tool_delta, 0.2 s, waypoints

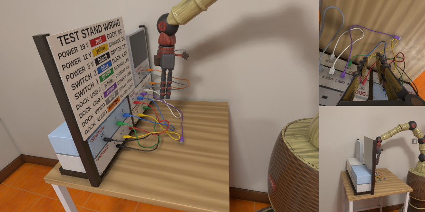R -18 373 794, -14 99 -2, 20 1 -98, 25. Base. Camera 549, -5 48 88, 99 10 0

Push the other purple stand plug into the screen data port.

R514543519494503459500
